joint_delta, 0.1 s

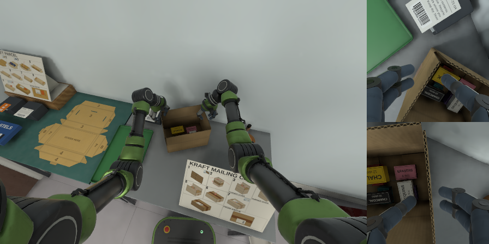R joints -5 39 59 41 -98 82, 692 -98 194, 10 3 -99, 27 -96 0, 34, tips 0 -26 146, 12 24 146, -12 25 147. L joints 0 25 81 29 -75 130, 680 170 195, 7 2 -100, 66 -75 3, 40, tips 0 29 146, 12 -28 147, -12 -28 147. Torso joints 739. Base. Camera 109 4 935, 59 3 -81, 6 -100 0

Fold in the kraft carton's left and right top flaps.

R492495488498519494500t500500500i500500500m500500500 L495520447503533487493t500495499i500504500m500504500 B500500500
